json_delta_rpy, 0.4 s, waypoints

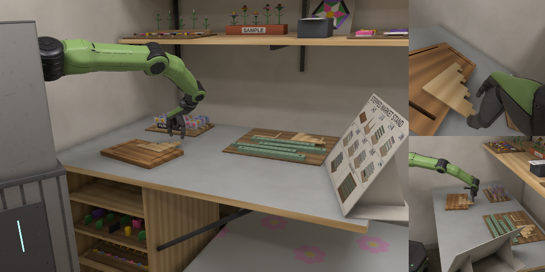R 270 -680 62, 1 -1 -100, 94 34 0, 31, tips 15 15 124, 15 78 126, 6 43 74, -10 40 66. Base. Camera -1177 58 559, 82 -49 -30, -53 -85 -3

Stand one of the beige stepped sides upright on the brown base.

{"arm": {"position": {"x": -3.2, "y": 2.8, "z": -5.7}, "rotation": {"roll": 0.3, "pitch": 0.5, "yaw": -0.4}, "thumb": {"thumb_x": -0.1, "thumb_y": -0.6, "thumb_z": 0.0}, "index": {"index_x": -0.1, "index_y": 0.1, "index_z": 0.0}, "middle": {"middle_x": 0.0, "middle_y": 0.0, "middle_z": 0.3}, "ring": {"ring_x": 0.0, "ring_y": 0.0, "ring_z": 0.3}}}
